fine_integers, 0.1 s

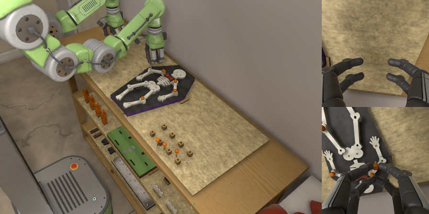R 589 -73 108, -1 -1 -100, 24 97 -1, 9, tips 19 -11 146, 18 14 146, -18 6 145, -18 -5 145. L 541 179 102, 1 0 -100, -14 99 0, 50, tips 18 33 132, 18 -33 132, -18 -33 132, -18 33 132. Base. Camera -20 -911 893, 42 55 -72, 80 -60 2
58877,-7266,10825,-3783,-31120,210,908,1864,-1120,14593,1842,1388,14561,-1842,563,14533,-1842,-499,14541,54086,17892,10192,-2151,31279,-48,4955,1842,3284,13207,1842,-3271,13160,-1842,-3255,13171,-1842,3276,13158,0,0,0

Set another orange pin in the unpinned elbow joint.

59923,-5502,9931,-5003,-30956,86,0,1862,70,14079,1842,-384,13768,-1842,-1132,13625,-1842,1193,13629,54080,17885,10187,-2154,31287,-51,4984,1842,3239,13216,1842,-3301,13168,-1842,-3287,13149,-1842,3303,13166,-7,8,2
